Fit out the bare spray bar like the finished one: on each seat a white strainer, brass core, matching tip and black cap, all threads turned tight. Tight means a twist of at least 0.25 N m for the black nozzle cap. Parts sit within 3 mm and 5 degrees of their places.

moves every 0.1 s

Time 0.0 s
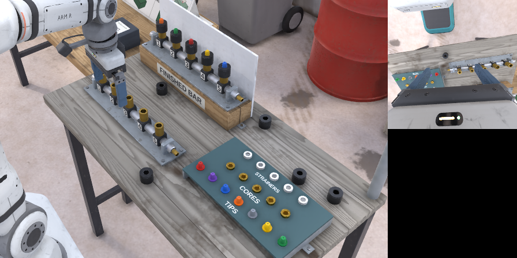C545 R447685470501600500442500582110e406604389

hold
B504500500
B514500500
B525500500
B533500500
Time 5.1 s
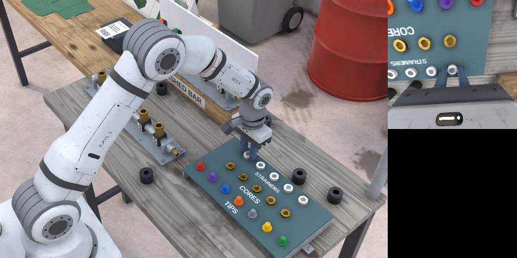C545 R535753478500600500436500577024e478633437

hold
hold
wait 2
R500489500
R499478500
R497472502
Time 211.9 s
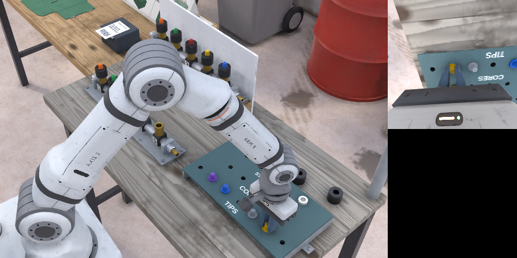C545 R543752417500600500437500577012e480625406

R499477502
R490474510
R481479521
R473484532
R468488538
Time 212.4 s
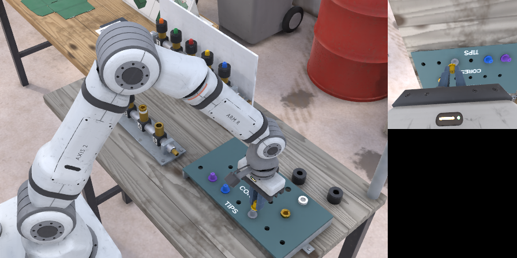C545 R534740427500600499437501577012e470618409

R466490539
R465491540
R465492540
R465492540
R466492540
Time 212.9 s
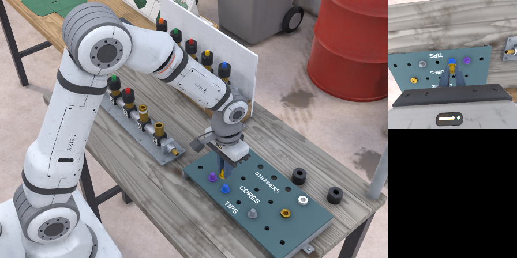C545 R515735449500600499437501577012e457613416

R466491540
R465491540
R465491541
R466492541
R466491541
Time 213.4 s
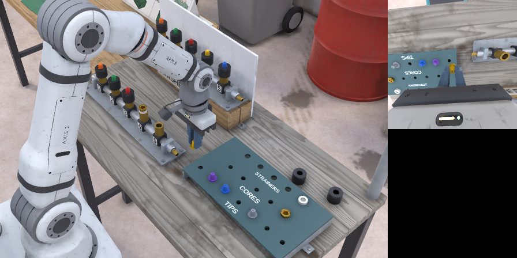C545 R496731471500600499437501577012e446610421

R466491540
R466491540
R466492541
R466492541
R466491541
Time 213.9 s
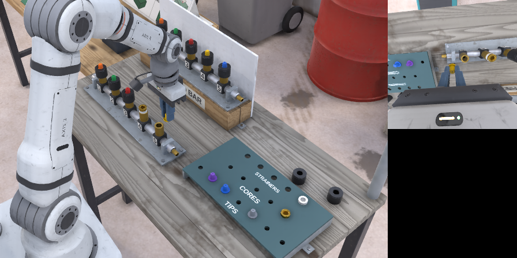C545 R477726493500600500437500577012e439611428

R466491541
R466493541
R467495539
R473499531
R482504522
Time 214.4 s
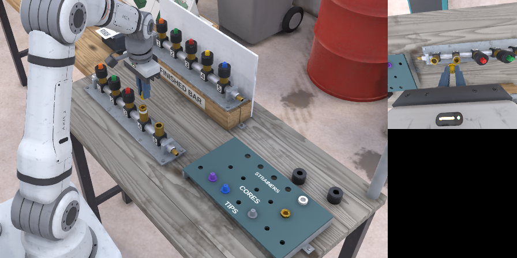C545 R460724512500600500437500577012e434613437

R491504511
R497502503
hold
hold
hold
hold
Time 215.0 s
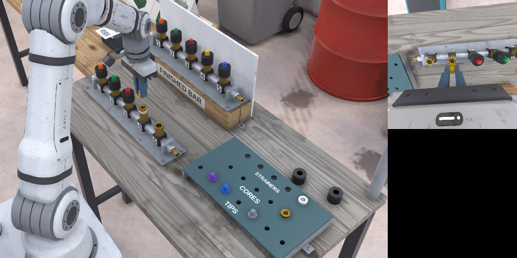C545 R459724513500600500437500577012e434614439

R500509500
R500519500
R500523500
R500520500
R500514500
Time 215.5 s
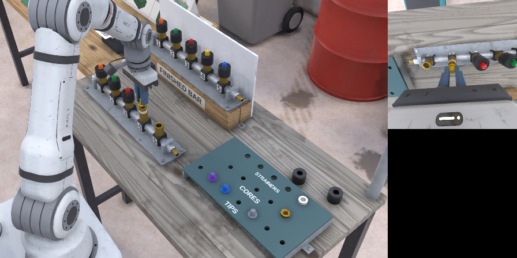C545 R459733514500600500437500577012e436617444

R500511500
R500506500
hold
hold
R500501500500500500511
R500500500
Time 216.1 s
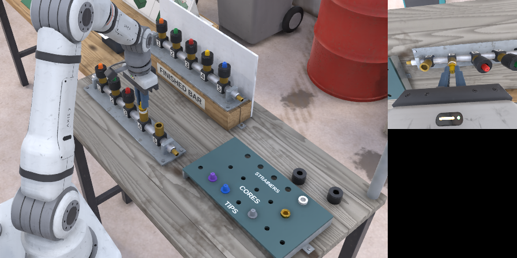C545 R459735514500600500437500577012e436618445

hold
hold
hold
hold
hold
R500487499
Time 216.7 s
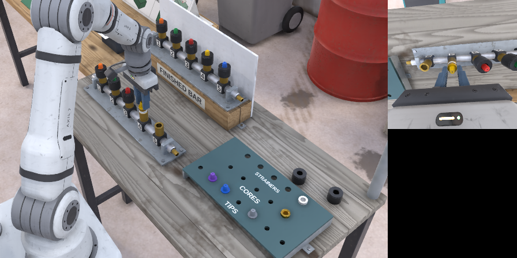C545 R459735514500600500437500577023e436618445

R503474498500500500529
R515473493
R530481487
R543493482499499500500
R549501478
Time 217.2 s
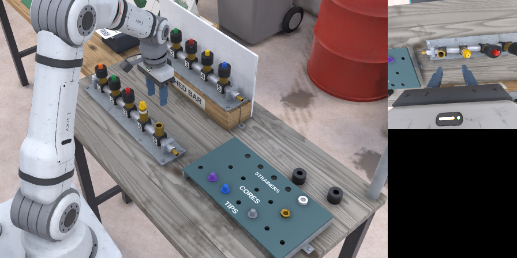C545 R473726507500600500436500577052e439615438

R550507477500498500500
R550510477
R550511477500498499500
R551511478500498499500
R551511478500498499500
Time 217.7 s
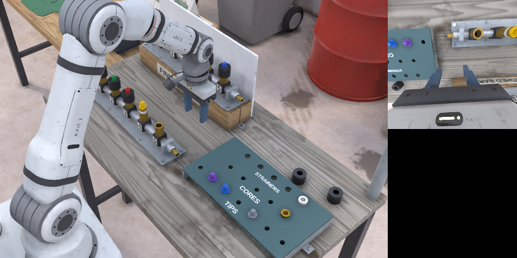C545 R501731495499600500433499575052e451617436

R551511477500498500500
R550511478500498500500
R550511478500498499500
R550510478499498499500
R550510477499498499500
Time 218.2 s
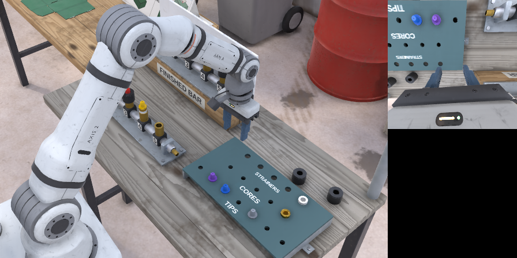C545 R529737483499600500430500572052e467624435

R550511477500498499500
R551511478500498499500
R551511478500498500500
R550511478500498500500
R550511478
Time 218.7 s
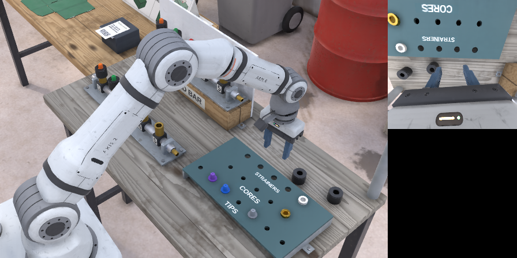C545 R556743471499600500428499569052e484636432

R547512479500499499500
R537514483
R526514488
R512509494
hold
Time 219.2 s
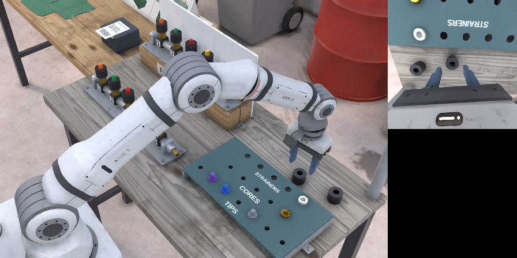C545 R571749464499600500427500569052e495648430

hold
R500499501
hold
R500501500
R499509499
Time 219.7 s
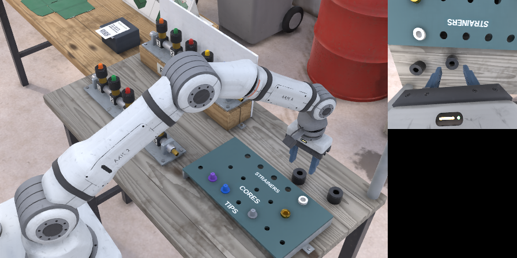C545 R571749464500600500427500569052e495648430

R499517498
R500522499
R500523499
R500519500
R499513500
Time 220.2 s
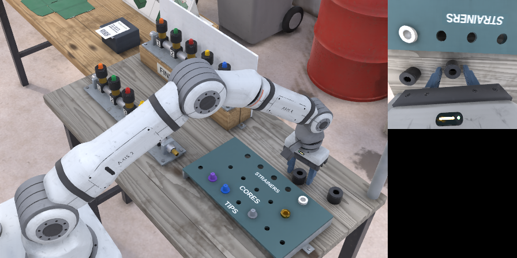C545 R571761464500600500427500569052e498652431

R499506500
hold
hold
R500500500500500500460
R500500500500500500460
R500500500500500500460
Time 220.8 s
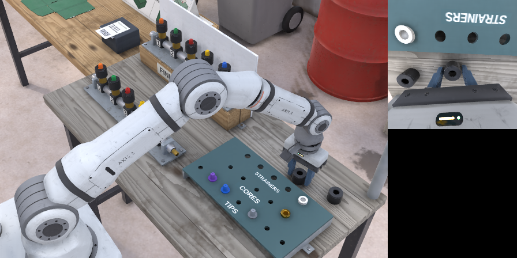C545 R571762464500600500427500569041e499653431

R500499500500500500460
R500499500500500500463
hold
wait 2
R499488500
R496475501500498500500
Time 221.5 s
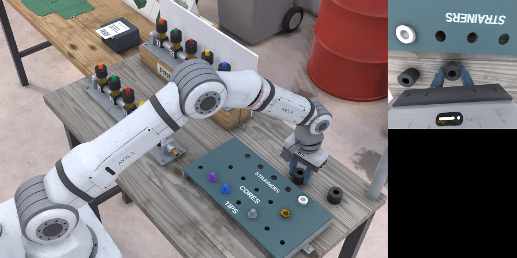C545 R571760464500600500427500569037e498652431

R487465505500491500500
R476462510500483500500
R467464515500474500500
R461469517500465500500
R458476519500458501500
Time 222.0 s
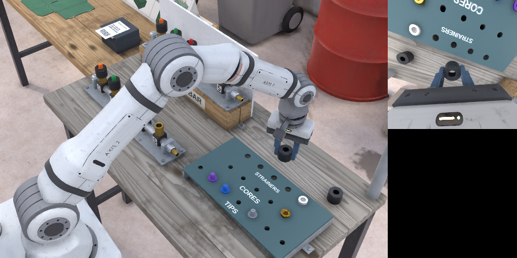C545 R557741470501600500407501536037e485636431

R456481520500454501500
R454485520500453501500
R453487520500453500500
R453489520500453500500
R453491521500452501500
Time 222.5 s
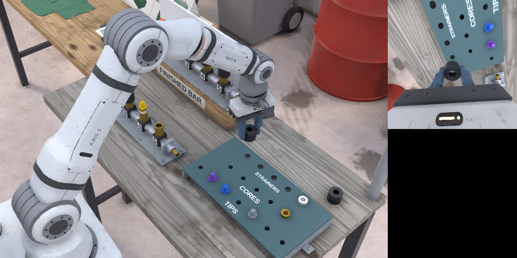C545 R532733481501600500413500451037e469625433

R453492521500452501500
R453493521501453501500
R453492521501453501500
R453492521500453500500
R453493521500452500500
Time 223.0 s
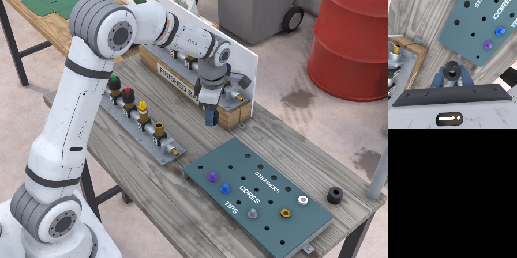C545 R506729492500600500484500401037e454618435

R453493521500452501500
R453492521501453501500
R453493521501454501500
R452493521500458501500
R453493521500463500500
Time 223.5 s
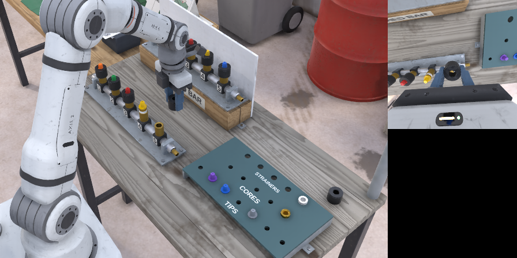C545 R480725504500600500565500424037e442615436

R453494521500472500500
R455495519500482501500
R465501516500491501500
R476505511501497501500
R488504506
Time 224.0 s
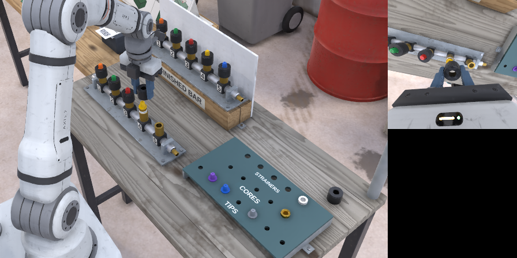C545 R460725513500600500586500448037e434614439

hold
R500500500500500500500
hold
R500501499
R501507499
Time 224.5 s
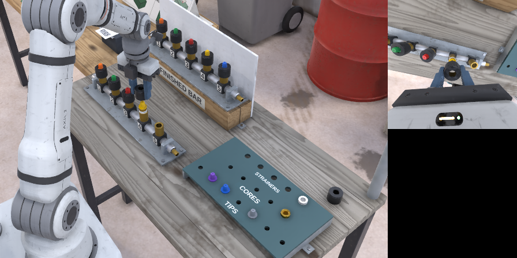C545 R459725513500600500586500448037e434614439

R501514500
R500518500
R500518500
R500517500
R500517500
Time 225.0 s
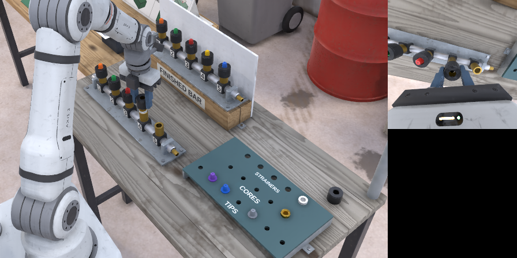C545 R459735513500600500586500448037e436617444

R500517500
R500515500
R500509500
hold
hold
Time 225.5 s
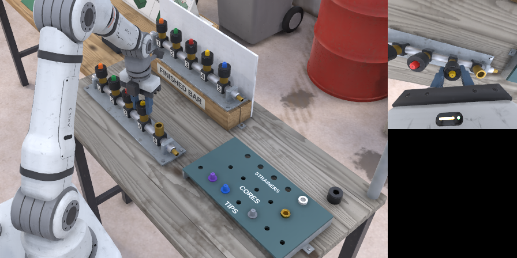C545 R458740513500600500585500448037e437619447

R501501500500523500500
R501501500500546500500
R501501500500555500500
R501501500500556500500
R501501500499556500500
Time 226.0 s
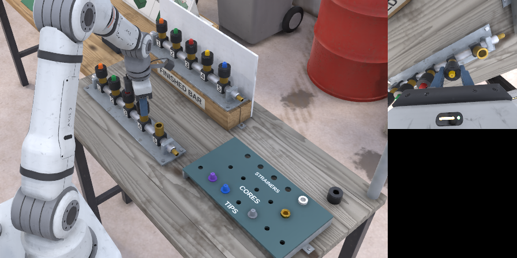C545 R458740513500600500518501402036e437619447

R501501500499556500500
R501501500499557500500
R501501500499557500500
R501501500499556500500
R501501500499556500500
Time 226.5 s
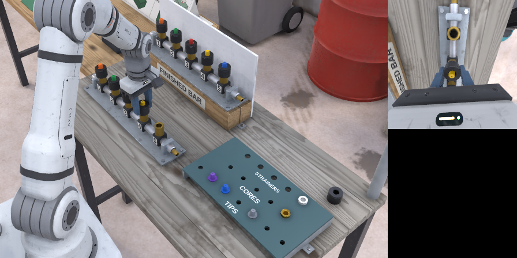C545 R458740514500600501424501435036e437619447

R501501500499556500500
R500501499499556500500
R500501499499556500500
R500501499499557501500
R500501499500557501500
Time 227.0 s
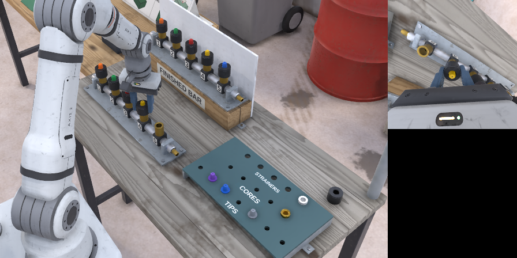C545 R459740514500600500406500534036e437619447

R500501500500556501500
R500501500499556501500
R500501500500556500500
R500501500500556500500
R500501500500556501500
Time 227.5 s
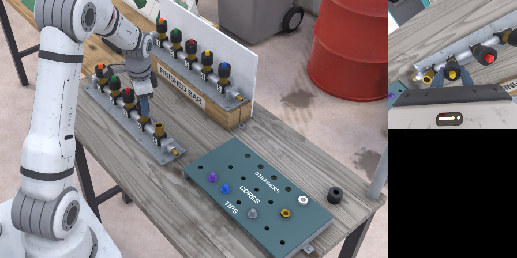C545 R459740513500600500481500598036e437619447

R500501500500557500500
R500501500500557500500
R500501500500556500500
R500501500500556500500
R500501500500556500500
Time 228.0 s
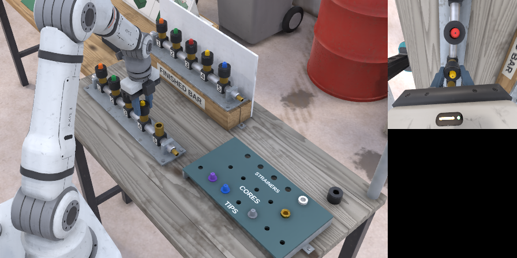C545 R459740513500600500576500566036e437619447

R500501500500556500500
R500501500500556500500
R500501500500553500500
R500501500500534500500
hold
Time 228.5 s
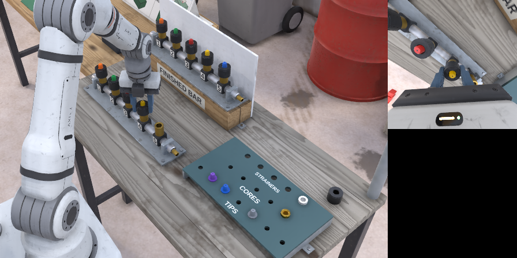C545 R459740513500600500600500490036e437619447

hold
hold
R501501500500501500511
hold
hold
hold
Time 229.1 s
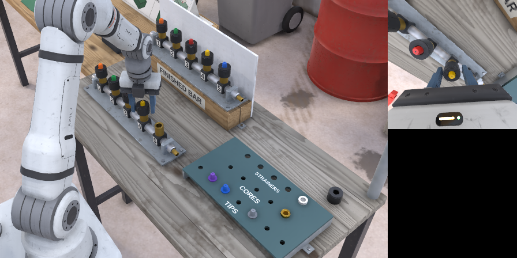C545 R459741513500600500599500489047e437619447

hold
hold
R500499501500487500500
R500499501500465500500
R499500500500450500500
R499500500500445500500
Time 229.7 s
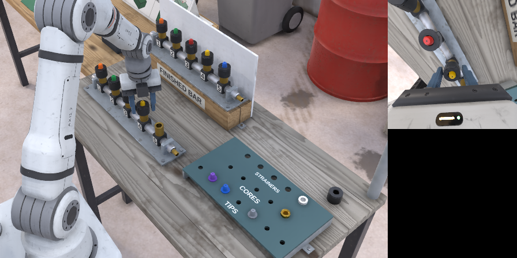C545 R459740513500600500594500533047e437619447

R500500500500445500500
R500500500500445501500
R500500500500444501500
R500500500500444500500
R500500500500445500500
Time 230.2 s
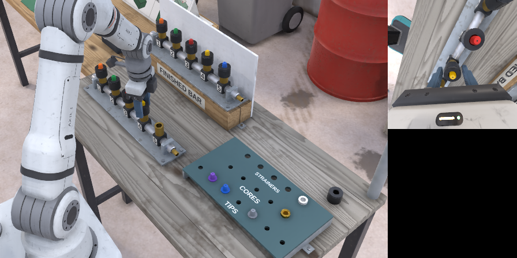C545 R459741513500600500519500598047e437619448

R500500500500445500500
R501499500500445500500
R500499499500444500500
R500500500500444501500
R500500500500445501500
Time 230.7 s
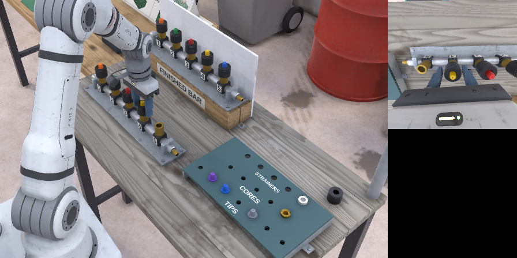C545 R459740513500600500424500566047e437619448

R500500500501445500500
R499500500501445500500
R500500500500444500500
R500500500500444500500
R500500500500445500500
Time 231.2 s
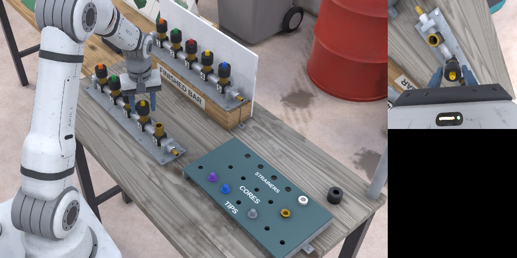C545 R459741513500600500405500468047e437619448

R500499500500445500500
R500500500500444500500
R500500500501445500500
R500500500501445500500
R500499500500445500500
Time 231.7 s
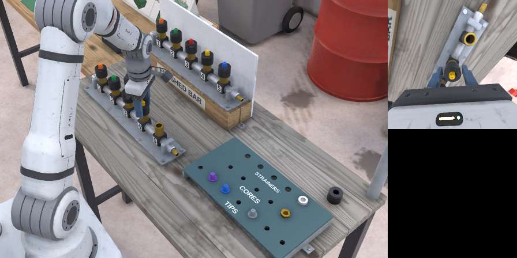C545 R459740513500600500480500402047e437619447

R500500500500444500500
R500500500500444500500
R500500499500445500500
R500500500500445500500
R500500500501457500500
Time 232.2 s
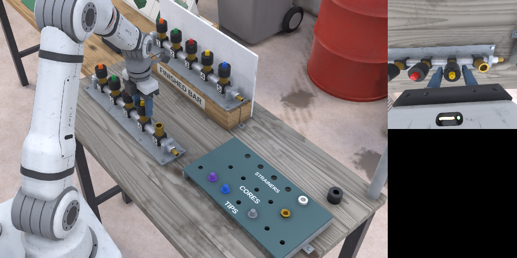C545 R459741513500600500574500433047e437619448

R500499500501479501500
hold
R500500500500500500500
R500500500500500499460
R499500500500500500460
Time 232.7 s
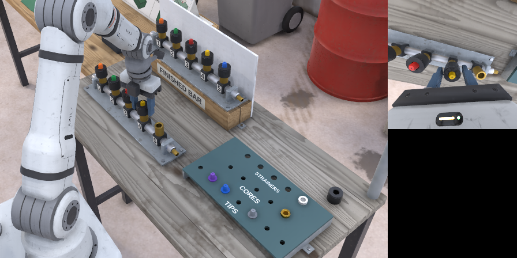C545 R459740513500600500586500448047e437619447

R500500500500500500460
hold
R500500500500500500461
hold
R500500500500513500500
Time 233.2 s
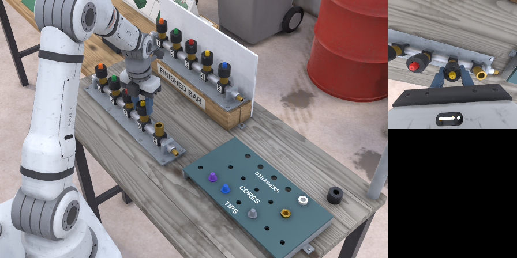C545 R459741513500600500586500448036e437619447

R500500500500535500500
R500500500499550500500
R500500500499555500500
R500500500500556500500
R500500500500555500500
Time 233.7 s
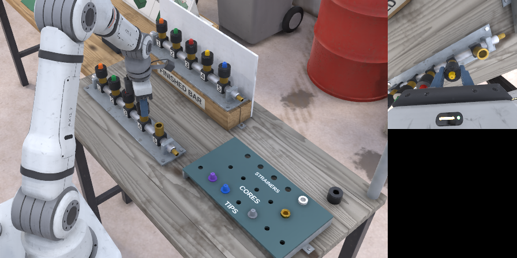C545 R459741513500600500516500401036e437619447

R500500500499555500500
R500500500499556500500
R500500500499556500500
R500500500499555500500
R500500500499555500500
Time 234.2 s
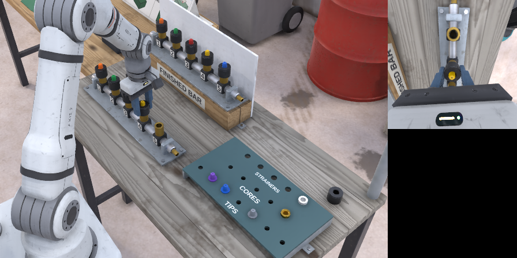C545 R459741513500600500423500436036e437619448

R500500500500556500500
R500500500500556500500
R500500500499555501500
R500500500500555500500
R500500500500556500500
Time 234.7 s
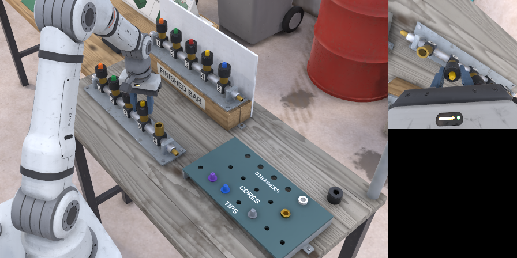C545 R459741513501600500406500534036e437619448

R500500500500556501500
R500500500500555500500
R500500500500555500500
R500500500500556501500
R500500500500556500500
